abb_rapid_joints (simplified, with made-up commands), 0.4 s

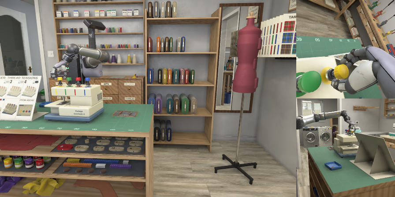R joints 102 39 -104 79 65 -67 30, 76 -686 259, 2 1 -100, -84 -54 -2, 35, tips 12 15 104, 20 63 105, 5 63 105, -8 34 56. Torso joints 790. Base. Camera 722 -1871 388, -7 98 -21, 100 8 0
MoveAbsJ [101.9,39.1,-104.4,78.6,65.0,-66.6,30.4], v10, fine, tool0;
g_MoveTo 35.4;
Set_thumb [12.1,15.3,104.0];
Set_index [20.4,63.1,105.1];
Set_middle [5.1,63.4,104.8];
Set_ring [-8.1,33.7,55.5];
Set_torso [790.0];
Set_base [0.0,0.0,0.0];

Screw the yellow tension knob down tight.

MoveAbsJ [128.1,36.0,-103.5,92.6,87.0,-50.6,-47.6], v300, fine, tool0;
Set_thumb [12.0,14.7,104.1];
Set_index [20.4,63.3,105.1];
Set_middle [5.1,63.6,104.8];
Set_ring [-8.2,33.7,55.6];
Set_torso [791.6];
Set_base [-0.1,0.0,0.0];
